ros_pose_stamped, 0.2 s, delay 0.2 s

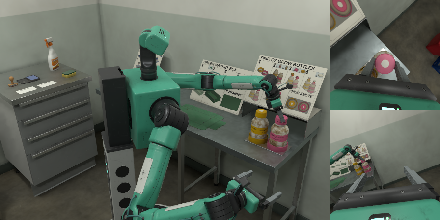R 273 -616 266, 94 32 -7, 31 -94 -12, 110. L 727 -107 190, 38 -18 -91, -43 -90 0, 57. Base. Camera -286 -1327 968, 27 86 -44, 95 -31 -2
right_pose: {position: {x: 0.2728, y: -0.6161, z: 0.2656}, orientation: {x: -0.728, y: -0.076, z: -0.664, w: 0.152}}
right_gripper: {position: 0.1100}
left_pose: {position: {x: 0.7266, y: -0.1068, z: 0.1902}, orientation: {x: 0.953, y: -0.216, z: 0.208, w: 0.046}}
left_gripper: {position: 0.0568}
base: {forward: 0.0000, left: 0.0000, turn_left: 0.000}

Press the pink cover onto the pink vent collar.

right_pose: {position: {x: 0.2728, y: -0.6162, z: 0.2655}, orientation: {x: -0.728, y: -0.076, z: -0.665, w: 0.151}}
left_pose: {position: {x: 0.7268, y: -0.1068, z: 0.1805}, orientation: {x: 0.953, y: -0.216, z: 0.208, w: 0.046}}
left_gripper: {position: 0.0419}
